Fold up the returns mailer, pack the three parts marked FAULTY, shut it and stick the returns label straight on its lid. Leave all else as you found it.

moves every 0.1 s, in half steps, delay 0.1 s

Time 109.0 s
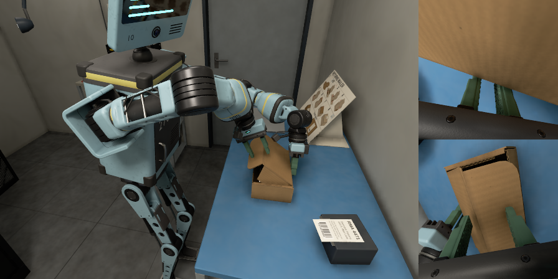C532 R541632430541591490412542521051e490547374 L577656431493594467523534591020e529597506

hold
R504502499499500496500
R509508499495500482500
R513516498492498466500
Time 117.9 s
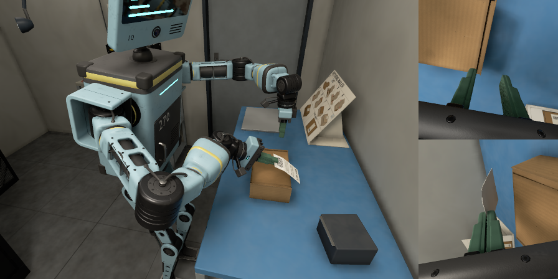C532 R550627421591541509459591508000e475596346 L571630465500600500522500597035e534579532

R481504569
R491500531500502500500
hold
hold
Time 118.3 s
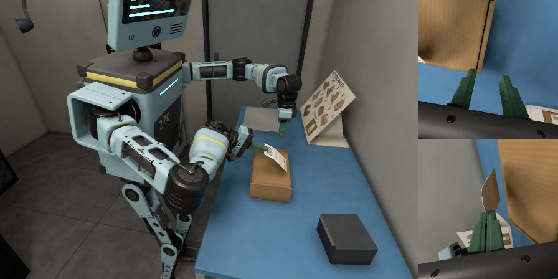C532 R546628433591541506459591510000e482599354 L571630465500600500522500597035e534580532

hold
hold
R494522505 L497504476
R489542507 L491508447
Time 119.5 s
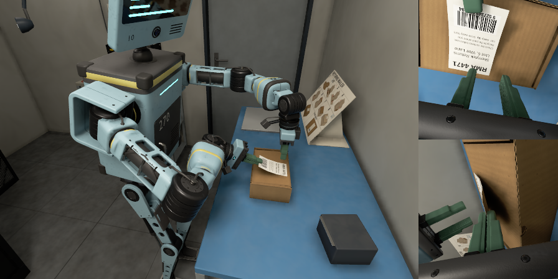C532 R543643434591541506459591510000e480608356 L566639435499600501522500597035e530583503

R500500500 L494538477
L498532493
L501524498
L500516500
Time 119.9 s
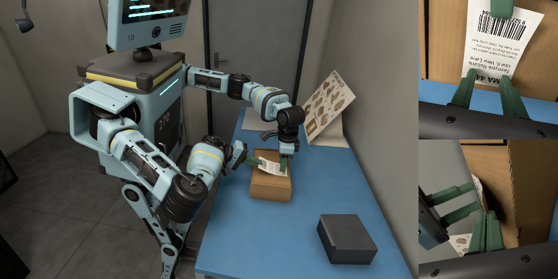C532 R543644434591541506459591510000e480609356 L565648429500600500522500597035e527589496

L500512500
L499510502
hold
L500510500
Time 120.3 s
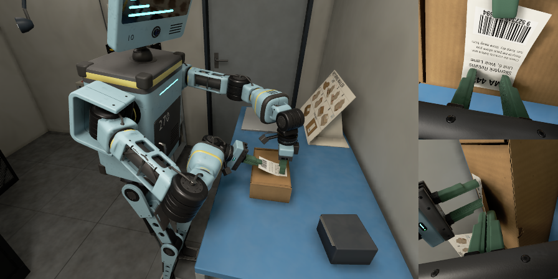C532 R543644434591541506459591510000e480609356 L565649429500600500522500597035e527589496

hold
hold
R500500500500500500513
hold
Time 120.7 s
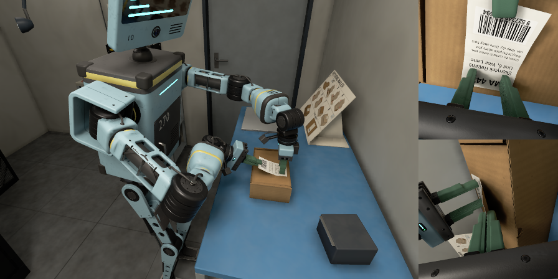C532 R543644434591541506459591510001e480609356 L565649429500600500522500597035e527589496

R500498500
hold
R491492501
R469482507 L499512502
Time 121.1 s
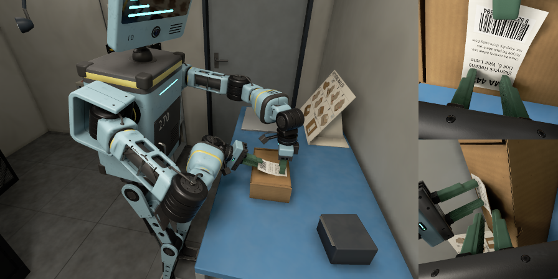C532 R543644434591541506459591510013e480609356 L565649429500600500522500597035e527589496

R454474498499500502500
R453468477500500506500
R462464446503502511500e467460446
R478464416504502516500e443440422 L500512500502500501500
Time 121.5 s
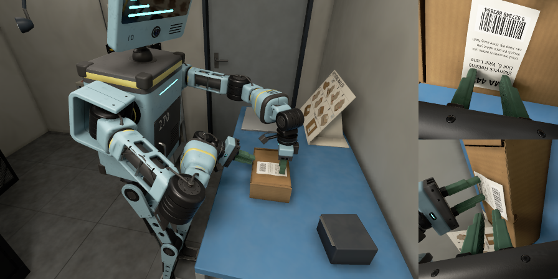C532 R534639433590543506457590509013e478608353 L565649429500600499522501597035e527589496

R488464398504500520500e419428410 L500504500
R487468391506498523500e401428413 L500492500
R486466391506500521500e393430425 L482486505e511486520
R485464393504500520500 L448482513e519486546
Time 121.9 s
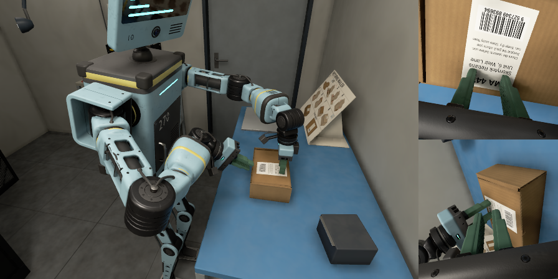C532 R529631412583555508444582512013e461593335 L565649429500600500522500597035e527589496

R485466401504500520500 L440494517e516496545
R484470409504500520500 L468512509e504506520
R490480432504500516500 L493524502
R497492468 L501524498
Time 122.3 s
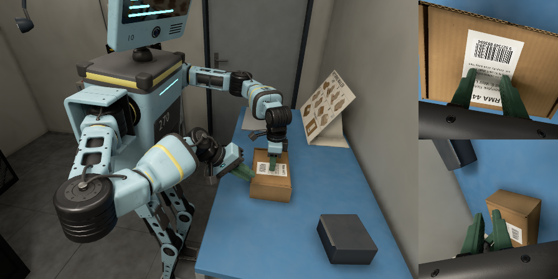C532 R526623389574567510432572515013e435580324 L555648431500600500522500598035e530588503

L502516501
R502502501500500500500
L502506501
L500492500
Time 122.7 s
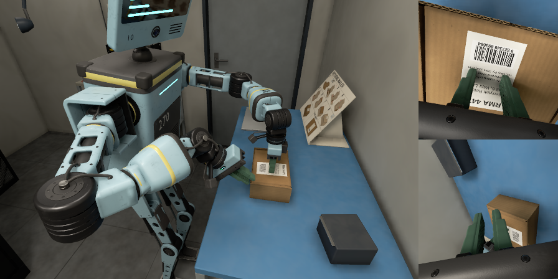C532 R525622387572568510431571516013e434580324 L555649431500600500522500597035e530589503

L482482505
L448480513
L441496515
L468516509
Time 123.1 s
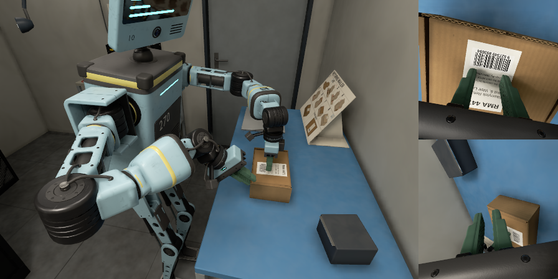C532 R526622386572568510431571516013e434580324 L550646432500600500522500597035e531588507

R500502500 L493526502
L501524498
L501516498
hold
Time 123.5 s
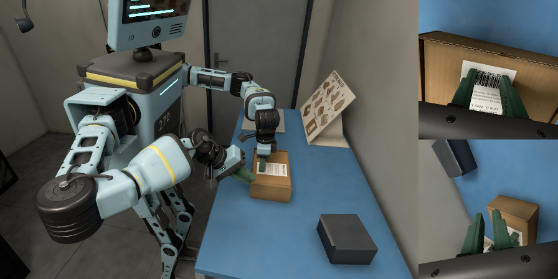C532 R525622387573568510431571516013e434580324 L546649433500600500522500597035e531590508

hold
hold
hold
hold
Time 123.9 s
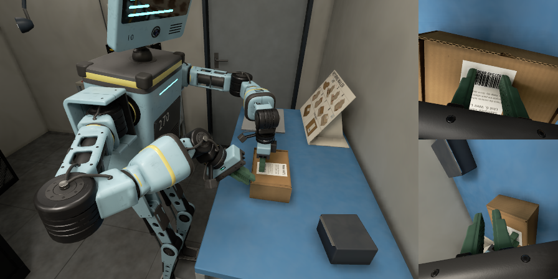C532 R525623387572568510431571516013e434580324 L546650433500600500522500597035e531590508

hold
hold
R503500497
hold
R503500497
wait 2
R503500499500500500540 L500478500502500501525e501480498
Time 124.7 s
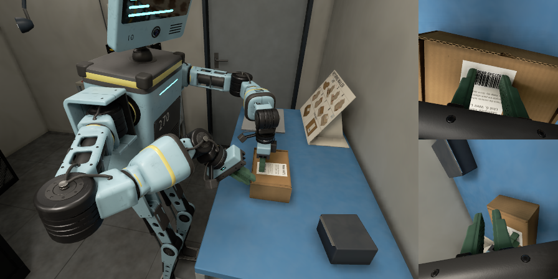C532 R526623387572568510431571516013e434580324 L546649433500600500522500597035e531590508

R503500499500500500540 L501440503e503462503
R500498500500500500540 L507412519e507450523
L509416545
L517436574
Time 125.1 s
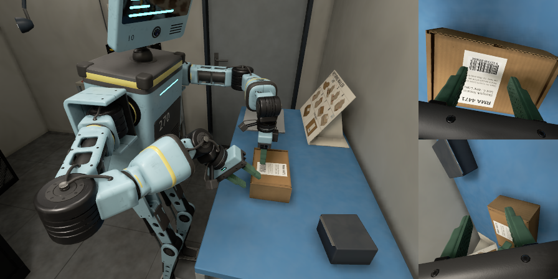C532 R526623386572568510431571516060e434580324 L547634438501600500522500597060e533581513

L521458594
L523472603
L523474603e497484597
L523474603
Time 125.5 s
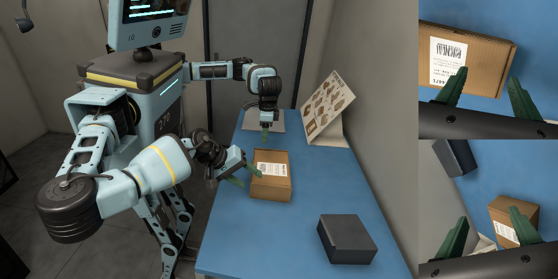C532 R526622387572568510431571516060e434580324 L551627456501600500522500597060e534578529

L521476603
L519478596
L517480581
L511488547
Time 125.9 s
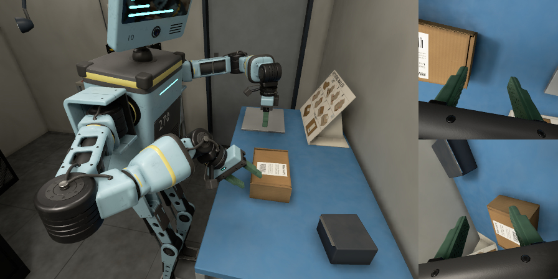C532 R526622387572568510431571516060e434580324 L556621478501600500522500597060e532576549

L504498514
hold
hold
hold
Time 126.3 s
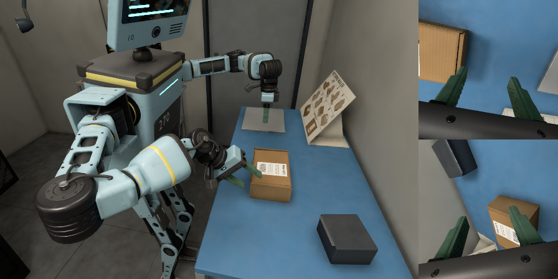C532 R526623386572568510431571516060e434580324 L557620482500600500523500597060e530576553

hold
R499500502
R499502502
R499502502
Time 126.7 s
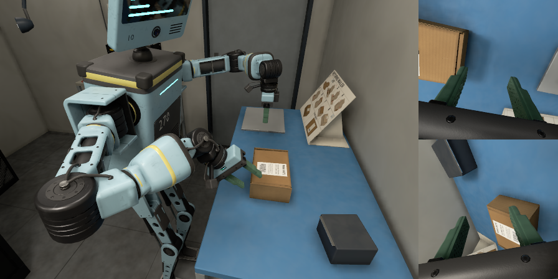C532 R526622387572568510431571516060e434580324 L557620482500600500522500597060e530576553

hold
hold
hold
R500500500
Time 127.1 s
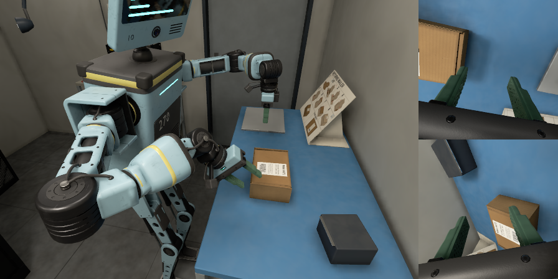C532 R526623387572568510431571516060e434580324 L557620482500600500522500597060e530576553

hold
hold
hold
hold
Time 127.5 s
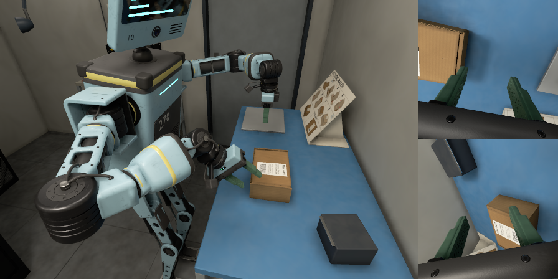C532 R526623387572568510431571516060e434580324 L557620482500600500522500597060e530576553

done
